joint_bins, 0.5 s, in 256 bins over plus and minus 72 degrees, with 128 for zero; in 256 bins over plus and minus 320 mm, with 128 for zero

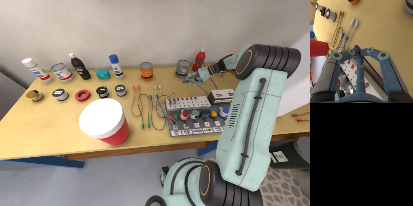R joints 26 46 76 50 77 46, 580 -82 113, 15 74 -66, -3 -67 -75, 6, tips 0 -16 147, 10 0 143, -6 -1 140. Torso joints 317. Base. Head -5 55. Camera 41 204 639, 57 -5 -82, -9 -100 0

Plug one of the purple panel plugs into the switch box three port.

128 86 153 128 109 132 5 128 129 127 128 128 128 128 128 128 128 128 128 128 128 128
